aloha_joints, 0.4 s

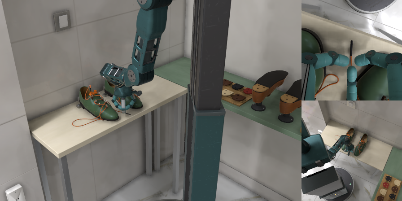R joints 54 10 69 -40 -85 -79, 217 -312 17, 0 0 -100, 87 50 0, 13, tips 0 -14 136, 13 7 136, -13 8 136. Torso joints 829. Base. Camera 148 1215 934, -4 -87 -49, -100 5 -1
[0.950, 0.168, 1.208, -0.695, -1.486, -1.371, 0.09, 0.000, -0.014, 0.136, 0.013, 0.007, 0.136, -0.013, 0.008, 0.136, 0.829, 0.000, 0.000, 0.000]

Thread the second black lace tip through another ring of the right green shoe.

[0.956, 0.203, 1.081, -0.694, -1.444, -1.278, 0.09, 0.000, -0.014, 0.136, 0.013, 0.007, 0.136, -0.013, 0.008, 0.136, 0.829, 0.000, 0.000, 0.000]
